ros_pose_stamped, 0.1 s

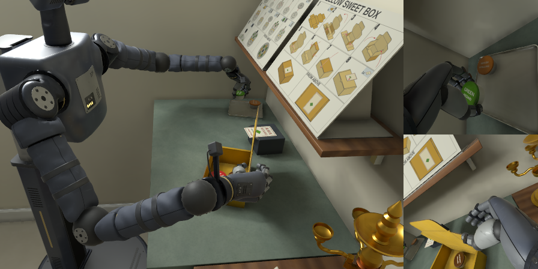R 627 -194 224, 7 95 -31, 100 -8 -1, 24, tips 15 27 125, 21 66 125, 4 66 125, -12 67 121, -28 69 109. L 609 594 75, -11 23 -97, -80 -60 -5, 46, tips 16 -15 125, 21 -75 125, 4 -77 125, -12 -73 122, -27 -72 109. Base. Camera 546 -841 717, -7 85 -53, 99 11 4
right_pose: {position: {x: 0.6268, y: -0.1938, z: 0.2239}, orientation: {x: -0.597, y: -0.547, z: -0.428, w: 0.401}}
right_gripper: {position: 0.0237}
right_thumb: {thumb_x: 0.0148, thumb_y: 0.0273, thumb_z: 0.1246}
right_index: {index_x: 0.0209, index_y: 0.0659, index_z: 0.1254}
right_middle: {middle_x: 0.0040, middle_y: 0.0660, middle_z: 0.1251}
right_ring: {ring_x: -0.0124, ring_y: 0.0671, ring_z: 0.1214}
right_little: {little_x: -0.0280, little_y: 0.0692, little_z: 0.1093}
left_pose: {position: {x: 0.6094, y: 0.5940, z: 0.0748}, orientation: {x: -0.888, y: 0.441, z: 0.104, w: 0.081}}
left_gripper: {position: 0.0464}
left_thumb: {thumb_x: 0.0155, thumb_y: -0.0147, thumb_z: 0.1247}
left_index: {index_x: 0.0214, index_y: -0.0751, index_z: 0.1252}
left_middle: {middle_x: 0.0039, middle_y: -0.0770, middle_z: 0.1255}
left_ring: {ring_x: -0.0125, ring_y: -0.0734, ring_z: 0.1218}
left_little: {little_x: -0.0272, little_y: -0.0718, little_z: 0.1092}
base: {forward: 0.0000, left: 0.0000, turn_left: 0.000}

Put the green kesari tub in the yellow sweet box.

right_pose: {position: {x: 0.6261, y: -0.1947, z: 0.2242}, orientation: {x: -0.597, y: -0.547, z: -0.428, w: 0.401}}
right_gripper: {position: 0.0242}
right_thumb: {thumb_x: 0.0149, thumb_y: 0.0271, thumb_z: 0.1248}
right_index: {index_x: 0.0209, index_y: 0.0666, index_z: 0.1258}
right_middle: {middle_x: 0.0040, middle_y: 0.0662, middle_z: 0.1252}
right_ring: {ring_x: -0.0125, ring_y: 0.0667, ring_z: 0.1214}
right_little: {little_x: -0.0279, little_y: 0.0697, little_z: 0.1093}
left_pose: {position: {x: 0.6046, y: 0.5297, z: 0.1025}, orientation: {x: -0.863, y: 0.487, z: 0.099, w: 0.086}}
left_gripper: {position: 0.0316}
left_thumb: {thumb_x: 0.0153, thumb_y: -0.0250, thumb_z: 0.1237}
left_index: {index_x: 0.0210, index_y: -0.0705, index_z: 0.1245}
left_middle: {middle_x: 0.0041, middle_y: -0.0726, middle_z: 0.1246}
left_ring: {ring_x: -0.0123, ring_y: -0.0724, ring_z: 0.1215}
left_little: {little_x: -0.0272, little_y: -0.0716, little_z: 0.1091}
